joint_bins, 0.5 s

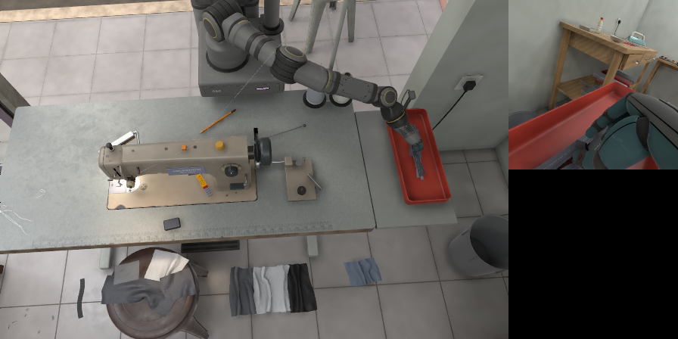R joints -37 86 58 54 58 -38 -66, 396 602 789, -3 48 -88, 95 28 12, 10, tips 13 23 104, 13 55 105, 6 37 62. Torso joints 517. Base. Camera 994 68 1942, -43 0 -91, 5 100 -2

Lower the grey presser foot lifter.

156 96 134 180 132 115 138 76 128 119 128 128 138 128 128 128 128 128 128 128 128
